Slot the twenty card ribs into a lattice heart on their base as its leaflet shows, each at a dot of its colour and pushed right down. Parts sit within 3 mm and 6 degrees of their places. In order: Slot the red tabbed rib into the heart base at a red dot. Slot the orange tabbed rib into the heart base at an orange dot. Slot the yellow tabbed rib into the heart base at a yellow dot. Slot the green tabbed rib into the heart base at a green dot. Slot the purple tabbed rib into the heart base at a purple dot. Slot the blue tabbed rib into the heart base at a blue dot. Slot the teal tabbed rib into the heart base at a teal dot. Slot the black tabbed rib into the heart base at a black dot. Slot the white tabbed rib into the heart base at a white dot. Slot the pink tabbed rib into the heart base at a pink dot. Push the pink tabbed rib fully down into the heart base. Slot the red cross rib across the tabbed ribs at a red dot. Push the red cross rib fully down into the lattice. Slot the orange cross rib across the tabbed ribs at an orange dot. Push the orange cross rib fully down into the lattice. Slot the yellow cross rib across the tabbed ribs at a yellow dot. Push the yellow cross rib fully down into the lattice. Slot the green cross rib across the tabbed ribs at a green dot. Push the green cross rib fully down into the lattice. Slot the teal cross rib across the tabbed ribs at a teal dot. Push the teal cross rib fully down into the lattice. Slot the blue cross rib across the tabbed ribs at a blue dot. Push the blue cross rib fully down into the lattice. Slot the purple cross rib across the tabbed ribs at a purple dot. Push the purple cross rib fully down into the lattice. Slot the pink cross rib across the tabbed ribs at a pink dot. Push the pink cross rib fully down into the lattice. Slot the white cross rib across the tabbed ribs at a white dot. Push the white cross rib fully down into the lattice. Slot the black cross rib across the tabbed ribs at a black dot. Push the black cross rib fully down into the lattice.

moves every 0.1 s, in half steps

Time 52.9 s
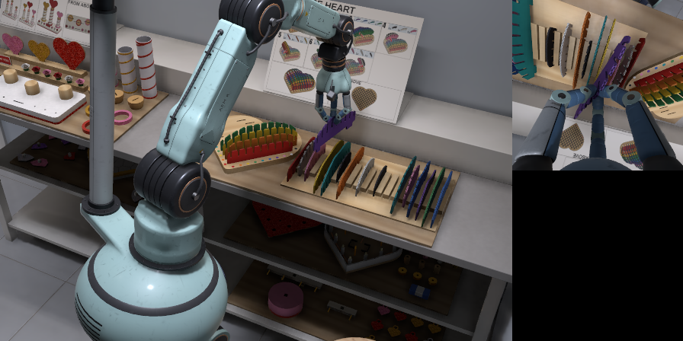C538 R547735612506600496424507565001t500490647i506505646m493505645e496636552

R410502562499524502500
R411502561500522500500i493490493m507491494
R412500559500522500500
R412500559500524500500
R414500559502524501500i489493493m510494493
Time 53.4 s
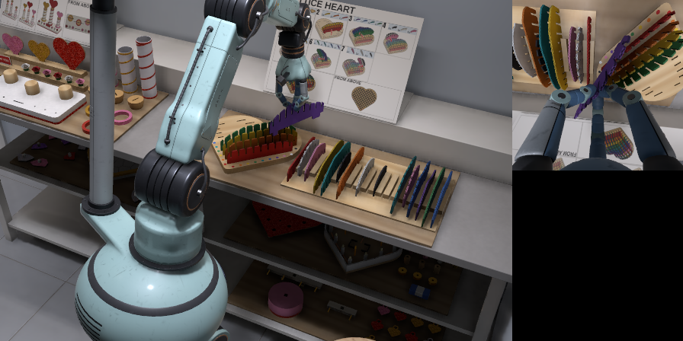C538 R522736629505600494441508580001t500490647i506504645m493504645e487637560

R413500561501522503500
R410500562499522502500
R411502561500522500500
R411502561500524500500
R422516554502522501500
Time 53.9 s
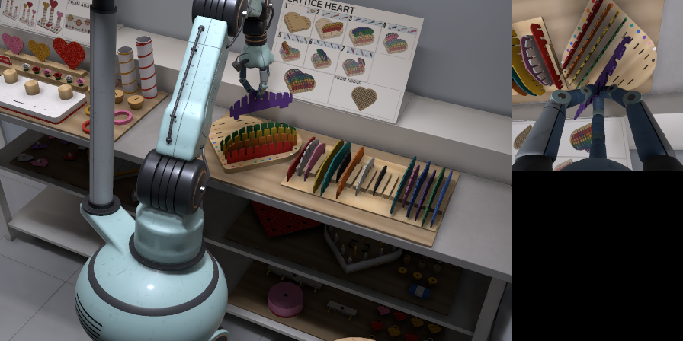C538 R500736644504600493458508590001t500490647i506505645m494505645e479642571

R440540541502516501500
R460558528499510502500
R482568513
R496562500502500501500
R501552498
